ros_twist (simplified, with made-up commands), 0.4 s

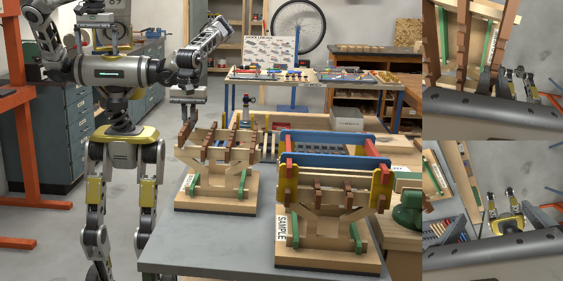R 340 43 452, 0 0 -100, 0 -100 0, 110. L 441 362 240, -1 0 -100, -3 -100 0, 12. Base. Camera 1816 579 661, -94 -10 -32, -11 99 1

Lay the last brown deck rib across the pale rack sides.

right_twist: {linear: {x: 0.000, y: 0.000, z: 0.000}, angular: {x: 0.00, y: 0.00, z: 0.00}}
right_gripper: {position: 0.110}
left_twist: {linear: {x: 0.002, y: -0.004, z: -0.004}, angular: {x: 0.00, y: 0.00, z: 0.00}}
left_gripper: {position: 0.000}
cmd_vel: {linear: {x: 0.000, y: 0.000}, angular: {z: 0.000}}
